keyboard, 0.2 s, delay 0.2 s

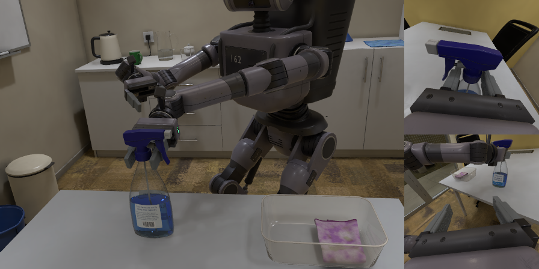R -170 335 1093, 51 31 -80, -84 0 -54, 94. L -150 341 702, -25 28 -93, -96 0 26, 46. Camera 532, -3 38 92, 100 7 0

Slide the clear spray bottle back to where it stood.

L> d6 r8 w25
